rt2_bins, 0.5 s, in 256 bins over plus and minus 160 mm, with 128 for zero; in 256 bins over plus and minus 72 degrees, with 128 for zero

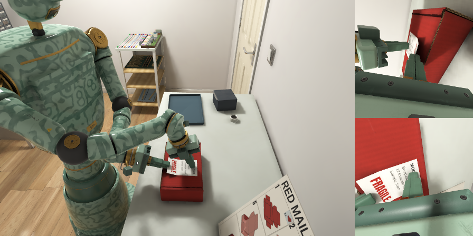R 608 -13 928, 32 10 -94, 89 31 34, 0. L 518 -49 929, 90 30 -31, -29 -10 -95, 0. Base. Camera 767 -532 1552, -30 74 -60, 93 36 -3

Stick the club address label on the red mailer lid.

0 128 128 124 128 128 128 255 128 128 128 128 128 128 255 128 128 128
